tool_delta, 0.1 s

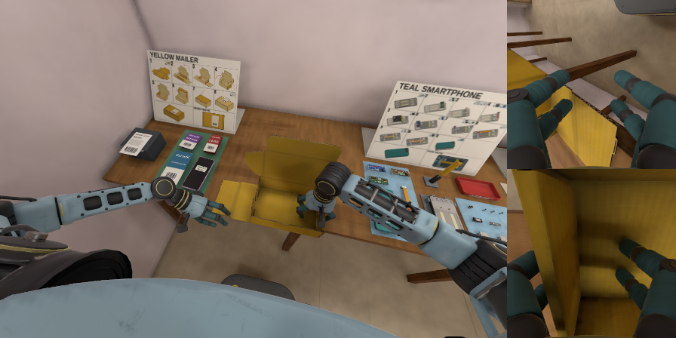R 210 615 242, 4 100 0, -98 4 20, 58, tips 18 -38 131, 19 36 130, -19 36 130, -19 -37 131. L -113 632 225, 69 70 -15, -69 71 15, 45, tips 19 31 131, 19 -31 131, -19 -30 131, -19 30 131. Base. Head 12 55. Camera 630, 0 82 57, 100 -1 0

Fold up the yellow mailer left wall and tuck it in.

R500499509503500500504t500500500i500504502m500504501r500499500 L488473485500500500501i500499501m500501500 B500500500
